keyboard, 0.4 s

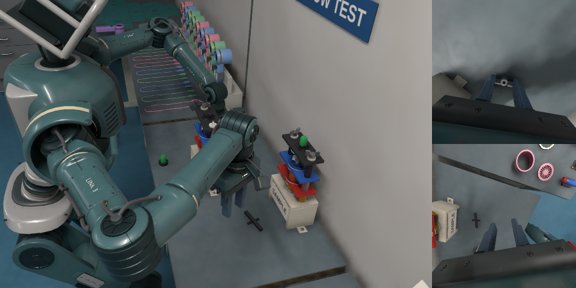R 55 595 593, 0 100 0, -70 0 -71, 32. L 15 775 1083, 0 100 0, 66 0 75, 36. Base. Camera 790, 2 58 81, 100 -3 0

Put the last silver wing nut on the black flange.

L> r10 x36
